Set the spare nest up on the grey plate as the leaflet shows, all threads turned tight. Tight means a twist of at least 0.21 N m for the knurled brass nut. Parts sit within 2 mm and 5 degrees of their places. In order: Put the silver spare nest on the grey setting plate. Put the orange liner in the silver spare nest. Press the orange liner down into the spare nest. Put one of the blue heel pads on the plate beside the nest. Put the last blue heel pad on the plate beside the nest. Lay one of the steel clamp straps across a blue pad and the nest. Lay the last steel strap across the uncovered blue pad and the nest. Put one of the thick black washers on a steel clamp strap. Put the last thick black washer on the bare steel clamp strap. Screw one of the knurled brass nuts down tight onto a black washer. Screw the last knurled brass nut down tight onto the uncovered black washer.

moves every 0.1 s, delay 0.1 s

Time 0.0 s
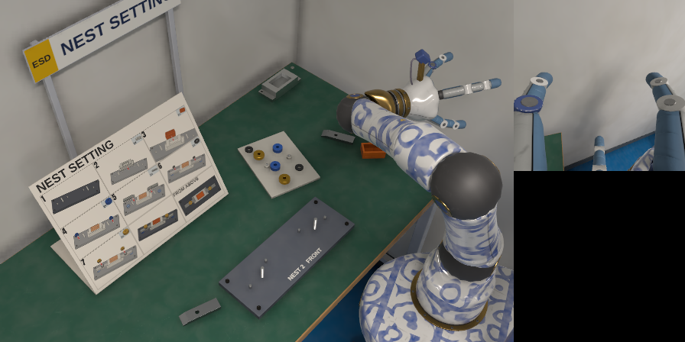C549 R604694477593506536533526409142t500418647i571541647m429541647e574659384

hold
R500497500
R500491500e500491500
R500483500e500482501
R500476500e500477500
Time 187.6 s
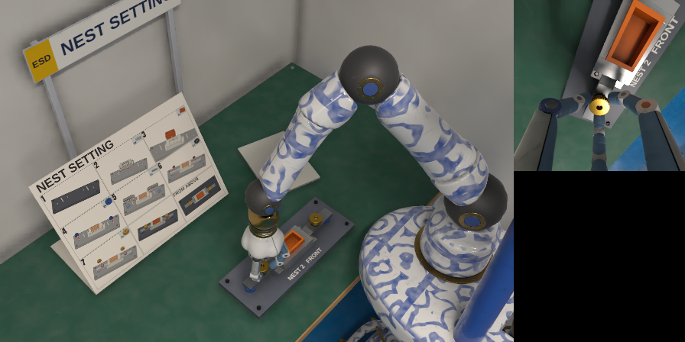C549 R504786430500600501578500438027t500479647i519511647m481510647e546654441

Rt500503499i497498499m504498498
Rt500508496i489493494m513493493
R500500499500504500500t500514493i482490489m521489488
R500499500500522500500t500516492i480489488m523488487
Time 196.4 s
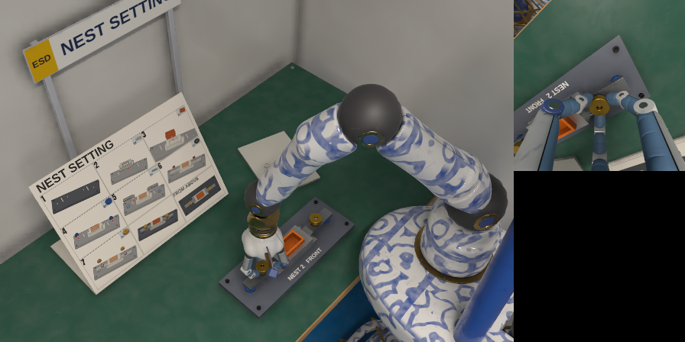C549 R504787431501600500413501548023t500481646i517510646m483510646e543655412

R501499501499555500500
R501499500499555500500
R501499500500555500500m515486490e499506478
R501499500500554500500
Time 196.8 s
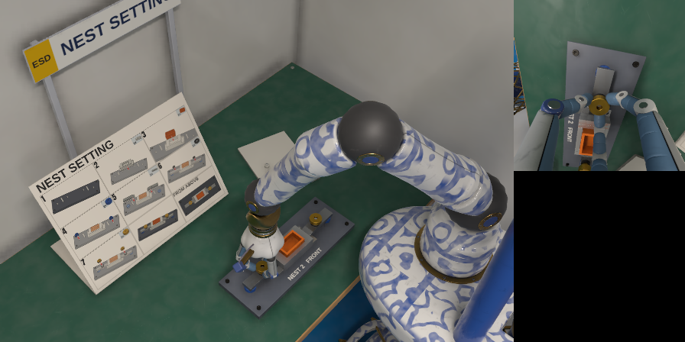C549 R503787431501600500474500597023t500481646i517510646m483510646e542657405

R501499500500554500500
R501499500500555500500
R501499500500555500500e500510477
R501499500500555500500t500513494i486491492m512490493
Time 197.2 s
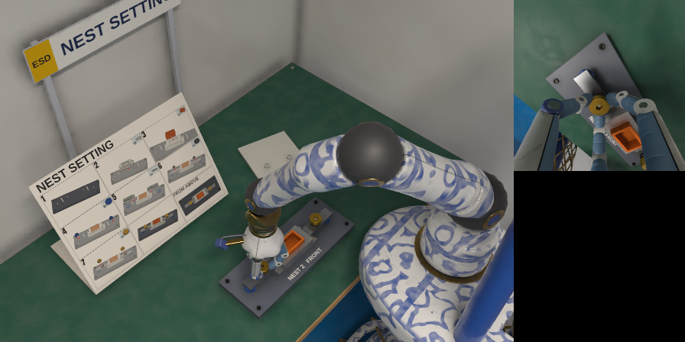C549 R503787431501600500550500587023t500481646i517510646m483510646e542661396

R501499500500555500500t500504498i495497498m504496498
R501499500500551500500t500499500i501500500m499500500
R501499500500533500500t500499500i501501500m499500500
Rt500499500i501501500m498501500
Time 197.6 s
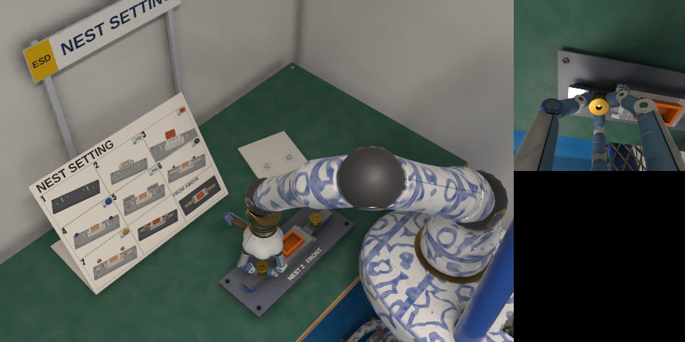C549 R504787431500600500595500530026t500479647i519510647m482511646e542665390

Rt500498500i501501500m498501500
Rt500495500i504502500m496502500
Rt500495499m496502500
Ri503502500
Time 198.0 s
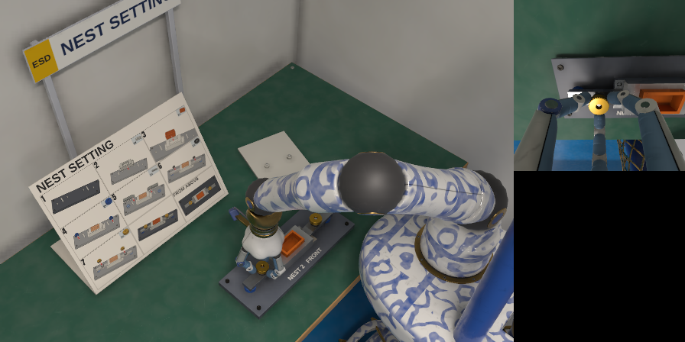C549 R504787431500600500597500526032t500476647i521512647m480512646e542665390

R500500500500492500500t500499500
R500500500500472500500
R500499500500454500500e501492512
R500499500501446500500
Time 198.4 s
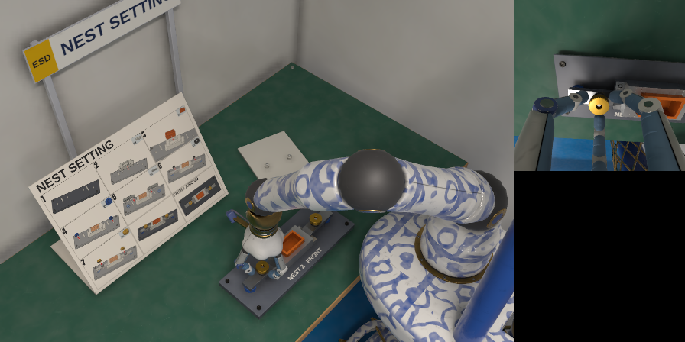C549 R504787431500600500582500558037t500473647i523513647m477513646e542663393

R500500500501445500500
R500500501500445500500
R500499501500445500500
R500499500500446500500
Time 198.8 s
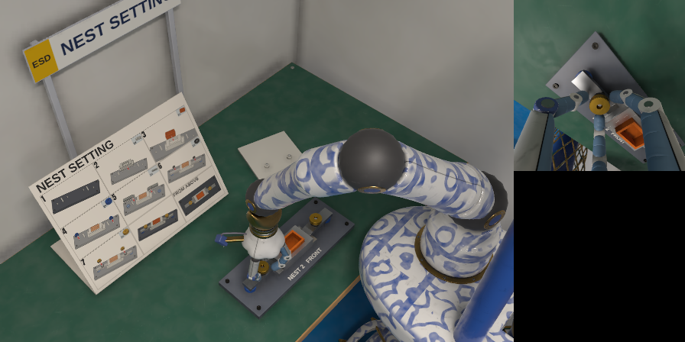C549 R504787431500600500525500597037t500474647i523513647m477513646e542659401

R500499500501445500500
R500500500501445500500
R500500500500445500500
R500500500500445500500e501496517
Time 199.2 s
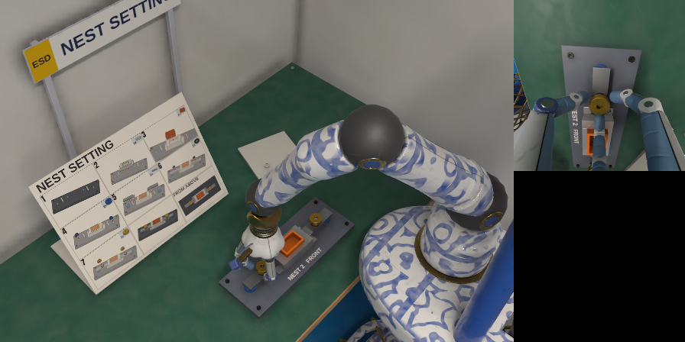C549 R504787431500600500441500581037t500474647i523513647m477513646e543655409

R499499501500445500500
R500499500501445499500
R500500500501445500500
R500500500501445500500
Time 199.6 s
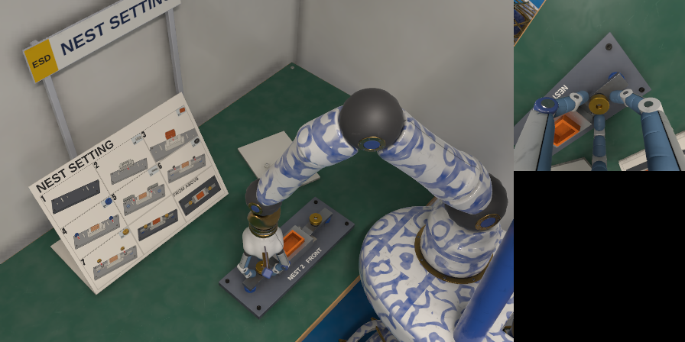C549 R504787431501600501403500524037t500474647i523513647m477513646e543654416

R500500500500446500500
R500500500500446499500
R500500500501446499500
R500499500501445500500
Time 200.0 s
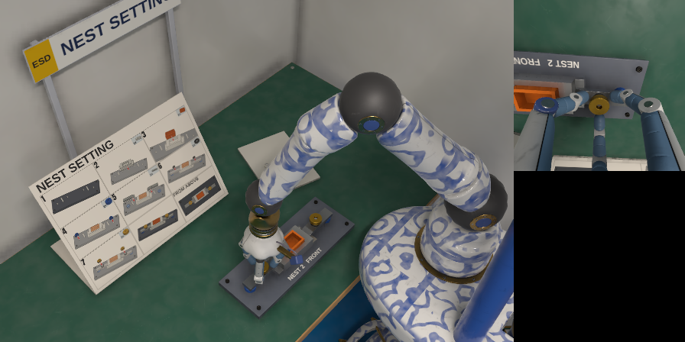C549 R504787431501600501420501440037t500474647i523513647m477513646e544653424

R501499500500445500500
R501500501500445500500
R500501500501445500500
R500500500501446500500e501501513
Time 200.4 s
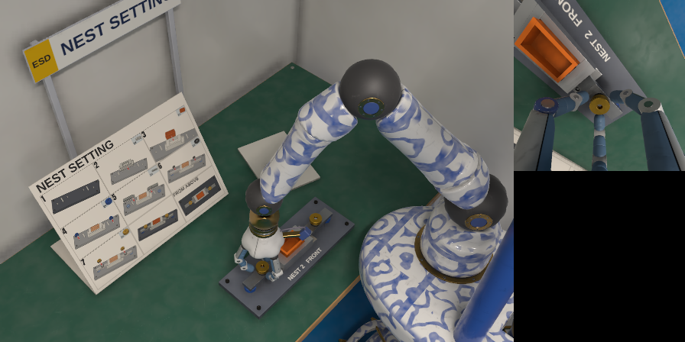C549 R504787431500600500487500401037t500474647i523513647m477513646e545653432

R500500500501446499500t500505500i496498500m503498501
R501500500501445499500i495498500
R500500500500445499500t500505500i495498500m504498500
R500500500500445500500t500505500i495497500m505497500
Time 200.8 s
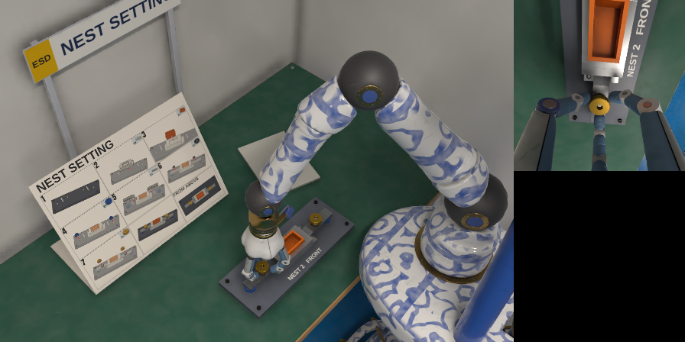C549 R504787431501600501562500421029t500478647i519511647m480512647e545654438

R500500500500453500500t500501500i495497500m505497500
R501500500500474500500t500502499i498498499m502499499
R500500501500492500500t500507497i491493495m510495495
Rt500514493i485489490m517491490
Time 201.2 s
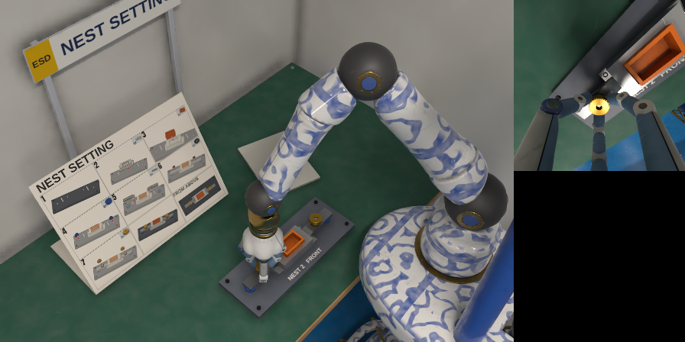C549 R504787431501600500589500454026t500479647i517511647m481510647e545655443

R500499500500509500500t500517492i481487488m520489488
R500499500500529500500
R500499500500546501500t500515493
R500499500500554501500i482487489m518488489e498495479
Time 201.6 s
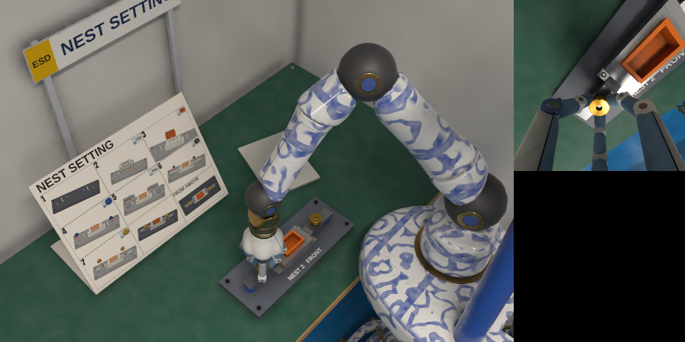C549 R504787431500600501567500426022t500481646i516511646m483511646e545654440

R500498500499555500500
R500498500499555500500m517487490
R500499501499555501500
R500498501500555501500
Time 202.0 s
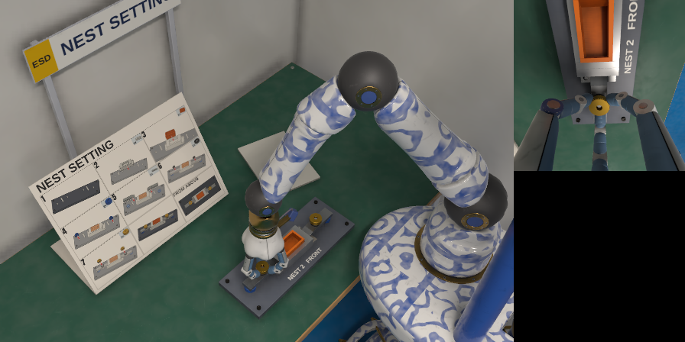C549 R504787431501600500505500400022t500481646i516510646m484511646e544653432

R500498500500555500500e499499479
R500499500499555500500
R500498501499555500500
R500498501499555500500
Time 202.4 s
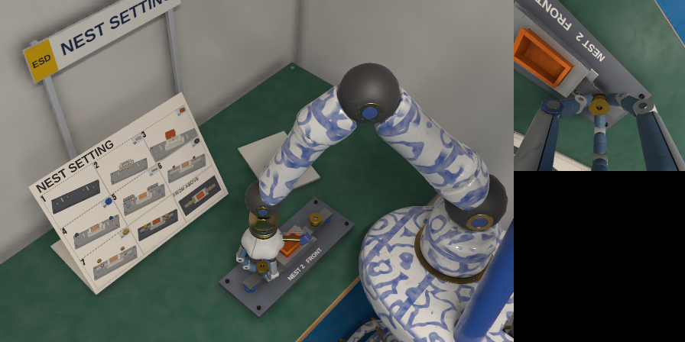C549 R504787431501600500425501434022t500481646i516510646m484511646e544653425

R500499501500555500500
R500498500500554501500m516486489e499501479
R500498500500555501500
R501498500499555500500
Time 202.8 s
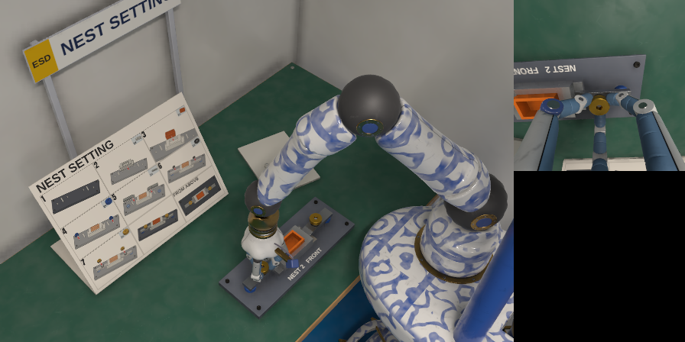C549 R503787431500600500400500507022t500481646i516510646m484510646e543654417

R501498500499555500500
R501499500500554500500
R501499500500555500500
R501498500500555500500e499505478
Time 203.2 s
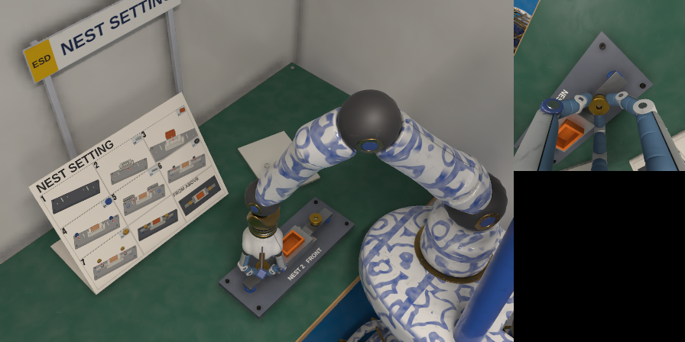C549 R503787431501600500428500569022t500481646i516510646m484510646e542656410

R501498500500555500500
R501499500500555500500
R501498500500555500500
R501498500500554500500m515486490e500509478
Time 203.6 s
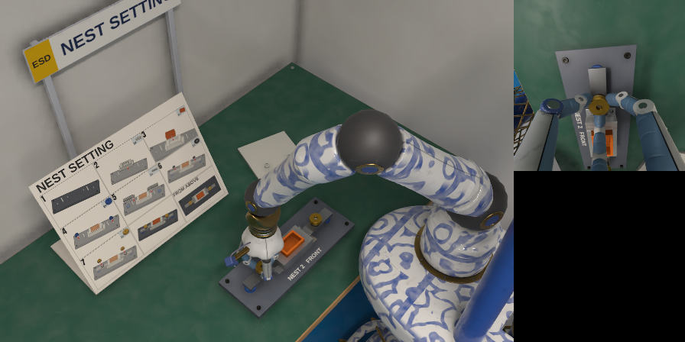C549 R504787431501600500509500600022t500480646i516510646m484510646e542659402

R501499500500555500500
R501499500500555500500
R501499500500555500500t500510496i489492494m510491494
R501499500500555500500t500502499i498499499m502499499
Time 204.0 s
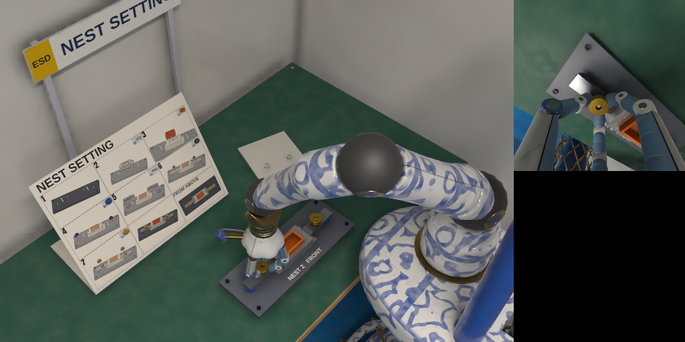C549 R504787431501600500577499564023t500480646i516510646m483510646e542663394

R500498500500547500500t500499500i501500500m500501500e500510482
R500499500500527500500t500499500i501501500m499501500
Rt500498500i501501500m498500500
Rt500498500i502501500m498500500
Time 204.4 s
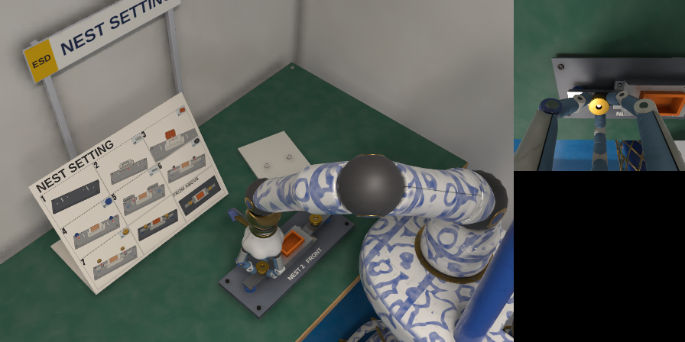C549 R503787431500600500597500525027t500478647i518511647m482512647e542665389

Rt500495500i504503500m495501500
Rt500496500
Ri503502500
R500499500500492500500
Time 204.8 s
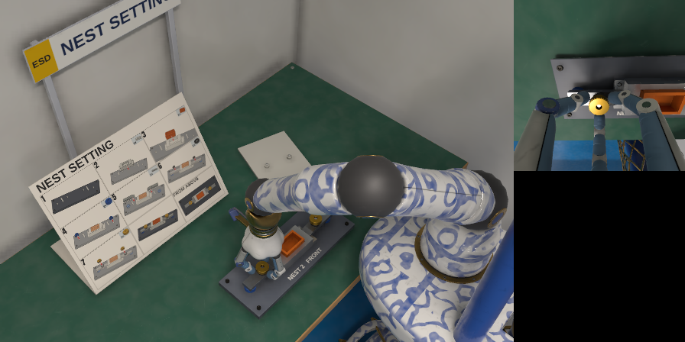C549 R504787431500600500597500525035t500474647i522513647m478513647e542665389

R500499500500471500500
R500500500500454500500
R500500500501446500500
R500499500501445500500e502490516
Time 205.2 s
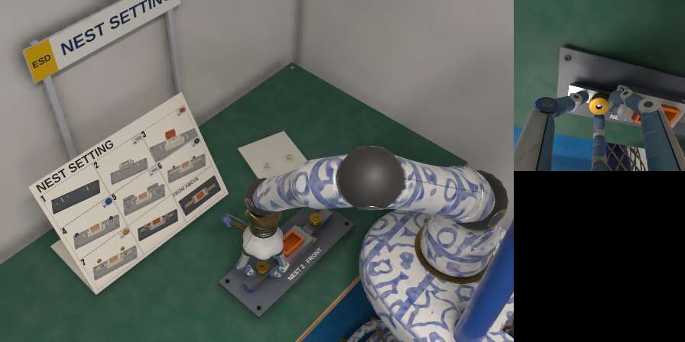C549 R504787431501600500576499565037t500473647i522513647m477513647e542662395

R500499500500445500500
R500500500500445500500
R500500501500445500500
R500499500500445500500
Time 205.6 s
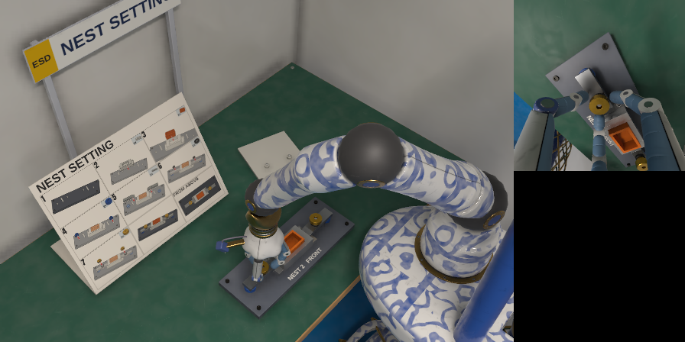C549 R504787431501600501506499600037t500473647i522513647m477513647e542658403

R500499500500445500500e502493517
R500500500501445500500
R500500500501445500500
R500500500500446500500
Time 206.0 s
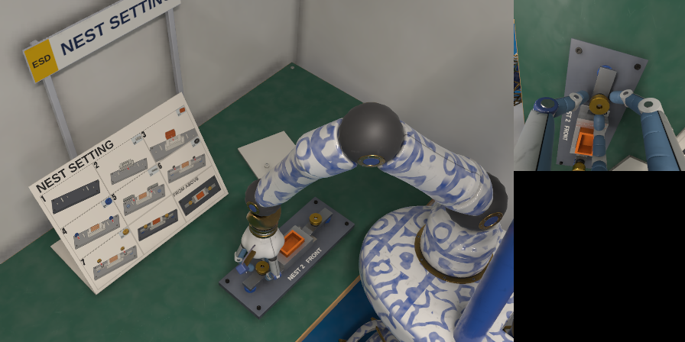C549 R504787431500600501426500567037t500473647i522513647m477513647e543655410

R500499500500446500500
R500499501500445500500
R500500500501445500500
R500500500501445499500
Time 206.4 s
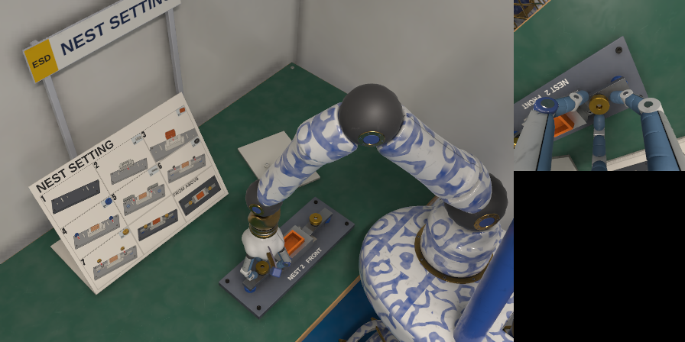C549 R504787431500600500400500494037t500473647i522513647m477513647e543654419

R500500500501446499500
R500500500500445500500
R500500500500445500500e502499516
R501500500501446500500
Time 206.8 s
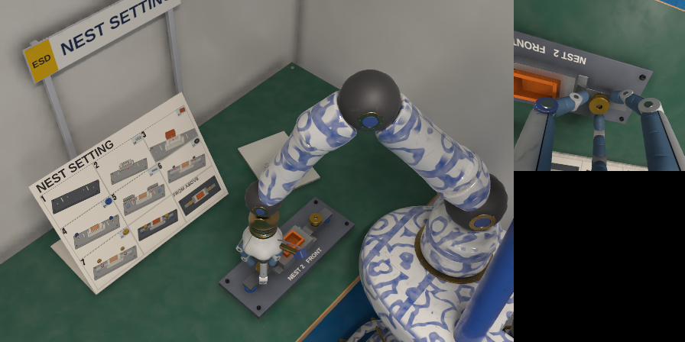C549 R503787431500600500427500432037t500473647i523513647m477513647e544653426

R501500500501446499500
R500500500501445499500
R500500501500445499500
R500500500500446500500t500505500i496497500m504498500
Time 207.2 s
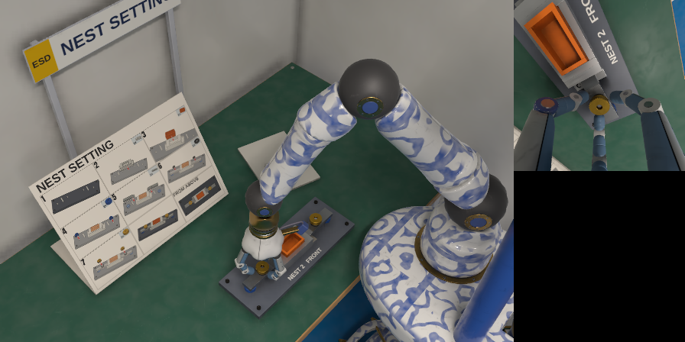C549 R504787431501600501508500400037t500473647i523513647m477513647e544654433

R500500500500446500500
R500500500501445500500t500505500i495497500m504498500
R500500500501445500500t500505500i495497500m505498500e502502515
R501500500500454500500t500505500i495497500m504498500
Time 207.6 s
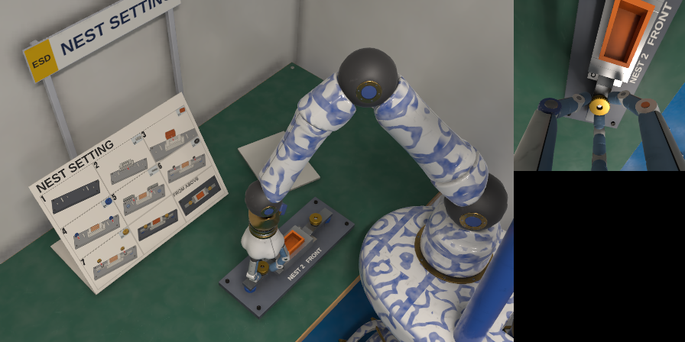C549 R503787431500600501569500428028t500478647i519511647m481511647e545655440

R501500500500474500500t500501500i499499500m502499500
Rt500507497i491494495m509495496
Rt500514493i482489489m519491490
Rt500515493i482488489m520491489
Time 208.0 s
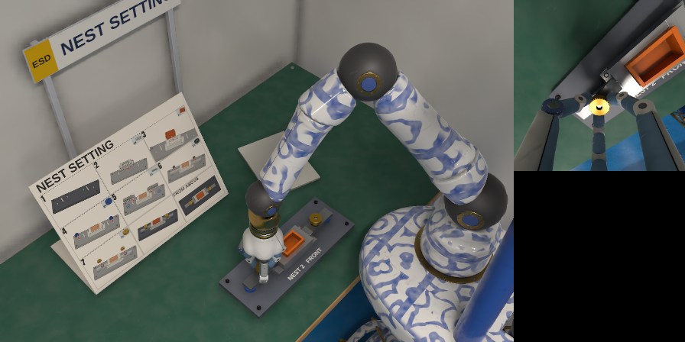C549 R504787430500600500589500454024t500480647i516510647m482509647e545655442

Rt500514493
R500499500500508500500
R500499500500528500500
R500499501499546500500
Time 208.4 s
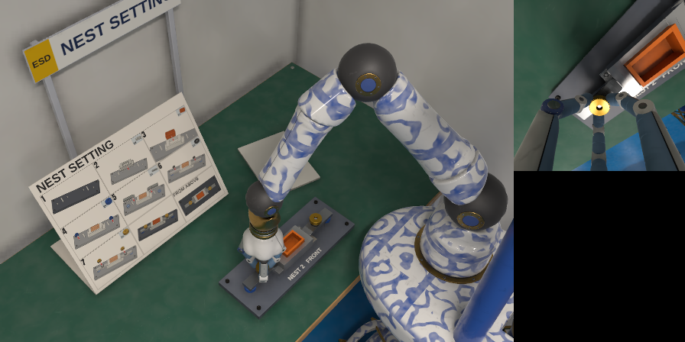C549 R504787430500600500585500447023t500481646i517510647m482509646e545655441

R500499501499554500500t500515493i480488488m520490489
R501499500499556500500t500517491i477487486m522489487
R501499500500555500500t500519490i475485483m525487484e498497478
R501499500500555500500
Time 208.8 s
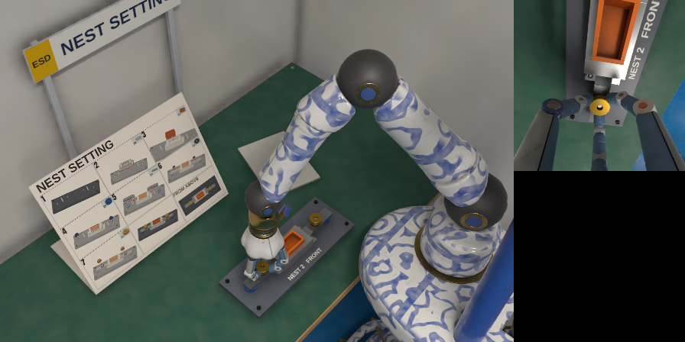C549 R504788431501600500524500403022t500481646i517510646m483510646e544654434

R500498500500555501500
R500498500499555501500
R500498500499554500500
R500498500499554500500
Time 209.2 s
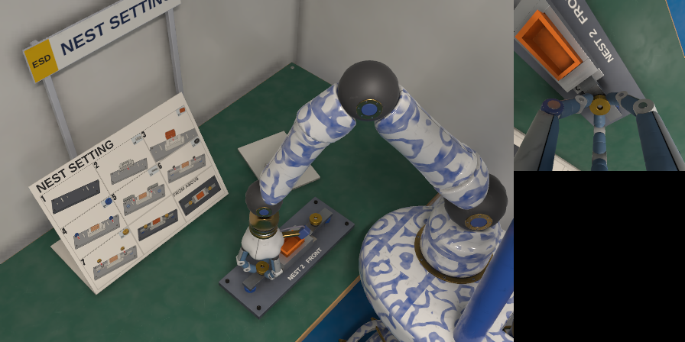C549 R504788431501600500440500420022t500481646i517509646m483510646e544653427

R500498500500555500500
R500498500500555500500e499501478
R500498500500555500500
R500498499500555501500
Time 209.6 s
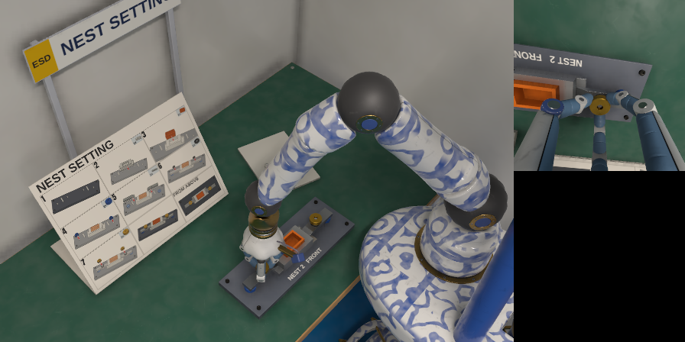C549 R504788431501600500401501487022t500481646i517509646m484510646e543654419

R500498499500555501500i474487483m523488485
R500498500499555501500
R500498500499555500500
R500498500500555500500
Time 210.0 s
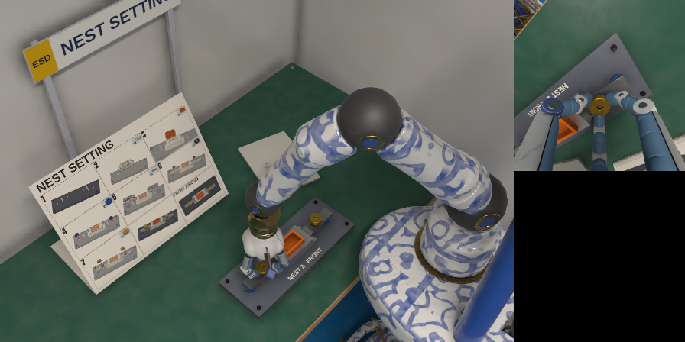C549 R504788431500600500416500554022t500481646i517510646m484510646e543655412

R500498500500555500500e499506476
R500498500500554501500
R499498500500554500500
R500498501500555500500
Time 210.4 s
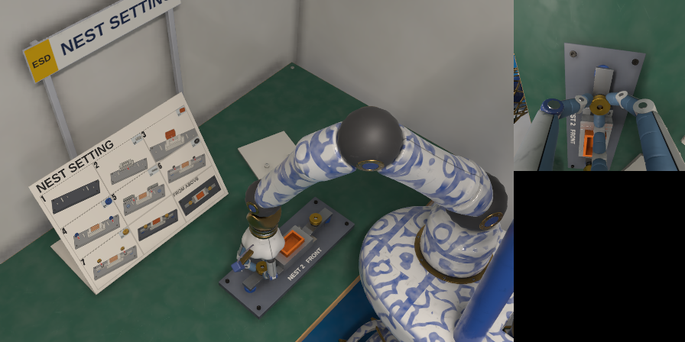C549 R504788431500600500479500598022t500482646i517510646m483510646e542658403

R500498501500555500500
R500498501500555500500
R500498501500555500500
R500498501500555500500e499511479
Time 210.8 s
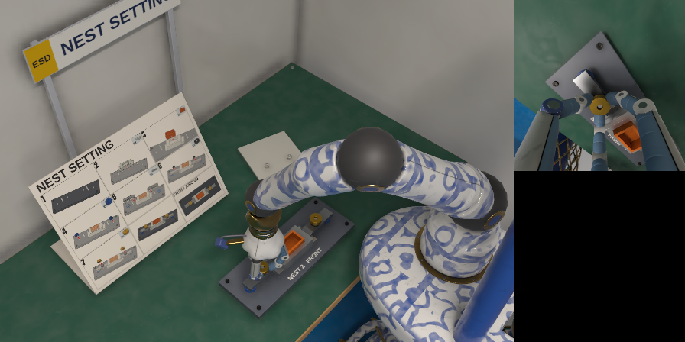C549 R504787431501600500555499584022t500482646i518509646m484511646e542662395

R500498502500555500500
R500498502500547500500i472489483m521485485
R501498502500527500500i470491483m519482486
Ri471495484m519479485
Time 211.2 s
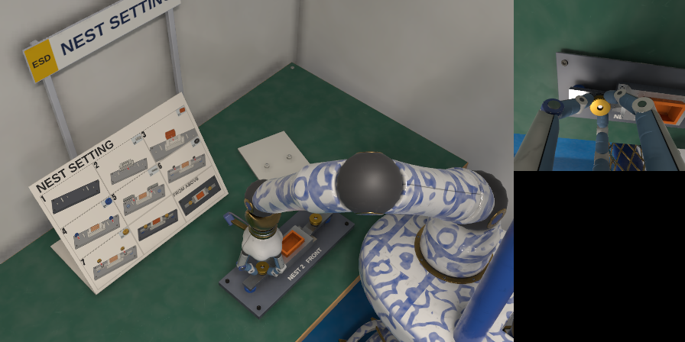C549 R503787431500600500596500528021t500482646i518504646m487515646e541666389

R502498500i471497485m518477485
Ri471498485m517476485
R502498500500505500500t501518491i470499485m517475485
R502498500500516500500
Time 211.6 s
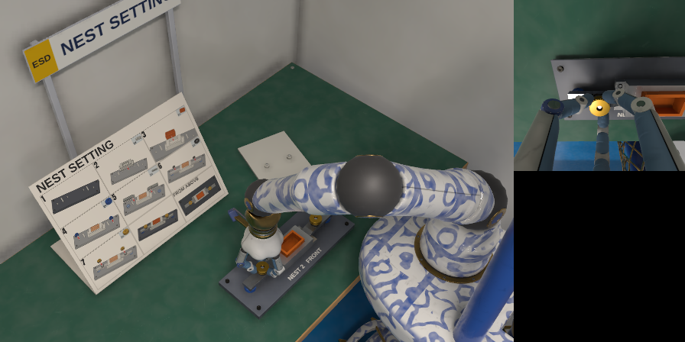C549 R503787431500600500597500524021t500482646i518503646m487515646e541666389

R502498500500527499500t501518491i469501484m516474485e501507489
R502498500500531499500
R502498499500527500500t501518491i469503484m515472484
R502498499500516500500
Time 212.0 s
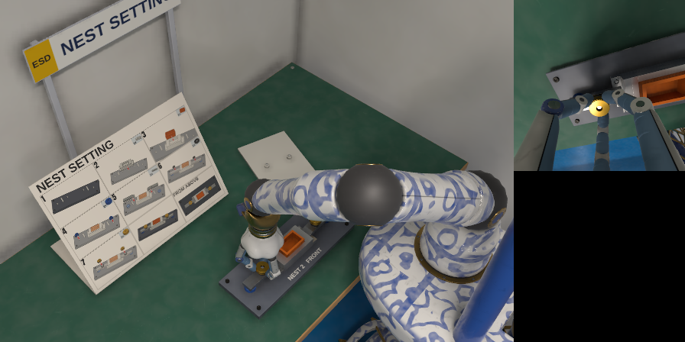C549 R503787432500600501600500490021t500482646i517503646m487515646e541668386

Rt501518491i468505484m515470484
hold
Rt501518490m514469483
Rt501511495i480502492m511480491
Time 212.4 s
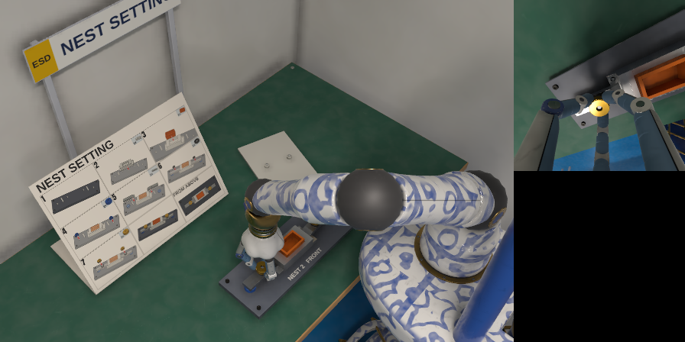C549 R503787432500600501598500482021t500482646i517503646m486514646e541669385

Rt500502499i496500499m502497499
R501498499t500499500i501500500m500501500
Rt500499500i501501500m499501500
Rt500499500i501502500m498501500
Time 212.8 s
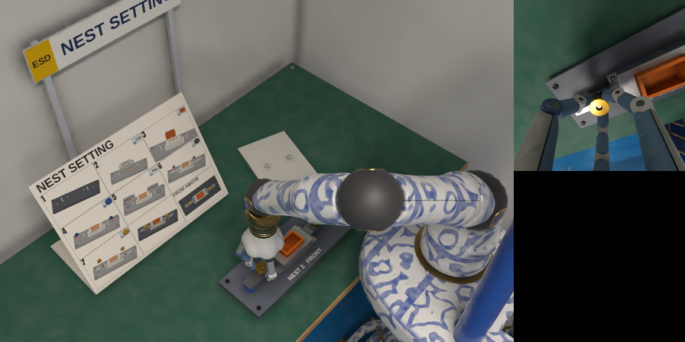C549 R503787432500600501598500481025t500480646i520502646m485516646e542668385

Rt500498499i501503499m498501499
Rt500495500i504507500m494501500
Rt500494500i505508500m494499500
Rt500496501i503508501m495498501
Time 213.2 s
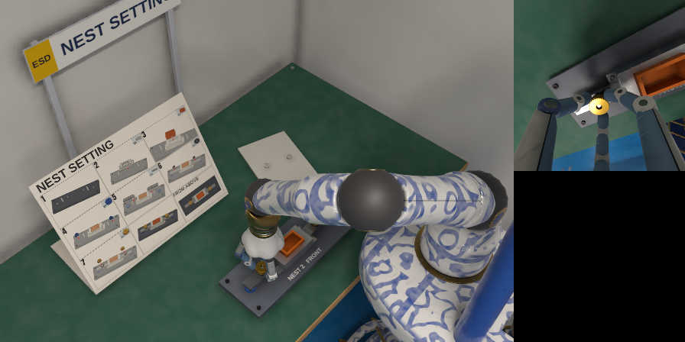C549 R503787431500600501598500481032t500476646i522507646m482517646e542668385

R500498500i500505500m497497500
R500494500
R501488500499500500500i499501500
R501481500
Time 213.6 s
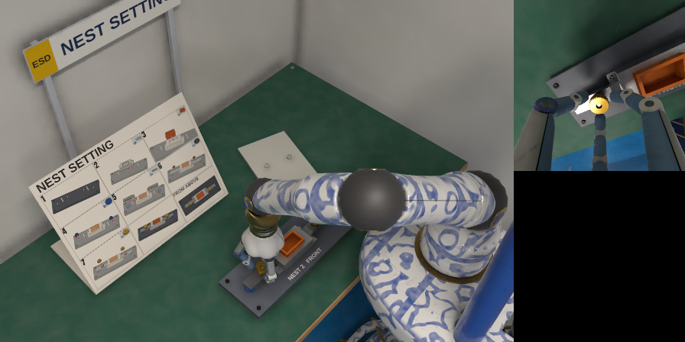C549 R503785431500600501598500481037t500473647i523513646m478514646e543667385

R500474501499500502500t500496500i504502501m495502501
R498469501498498505500t500490499i508505500m490505500e517479503
R496466502497495508500t500489499i509506500m490505500
R494466502496493512500t500492500
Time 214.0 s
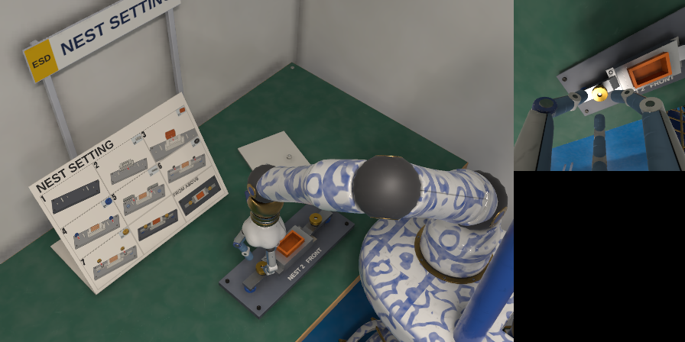C549 R503774432495600498598504483048t500467647i528516647m472516647e550658387

R492466502495493515500
R492465503495493516500
R492466503496492516500
R493469502496492516500
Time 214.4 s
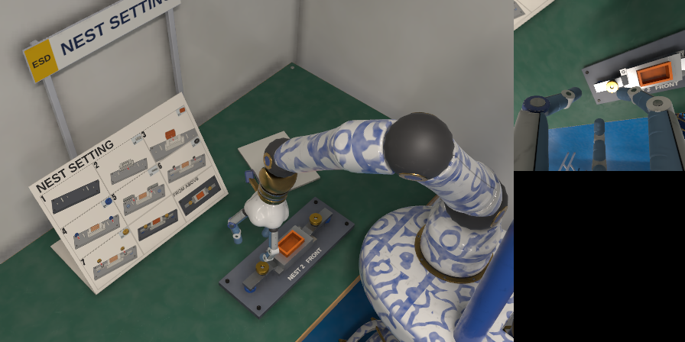C549 R498758432473596489596527494060t500462647i533519647m467519646e561644398

R492472502496493516500
R492478502497493516500
R492483502498493516500
R494489502498495514500
